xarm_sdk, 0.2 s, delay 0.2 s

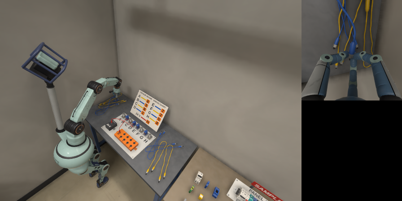R 567 231 102, -2 22 -98, 56 81 17, 7, tips 0 -16 146, 9 7 142, -2 7 141. Base. Camera -207 -948 1191, 60 48 -64, 67 -74 7
arm.set_servo_cartesian([567.2, 230.5, 101.6, 170.1, -7.7, 147.0])
arm.set_gripper_position(41)
arm.move_thumb(0.0, -15.5, 146.2)
arm.move_index(8.8, 7.4, 142.2)
arm.move_middle(-2.1, 6.8, 141.3)
base.move(0.0, 0.0, 0.0)

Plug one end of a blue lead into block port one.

arm.set_servo_cartesian([510.8, 220.9, 182.1, 162.7, -7.4, 144.6])
arm.set_gripper_position(153)
arm.move_thumb(0.0, 17.5, 123.1)
arm.move_index(-19.2, -10.6, 116.1)
arm.move_middle(22.9, -13.2, 114.3)
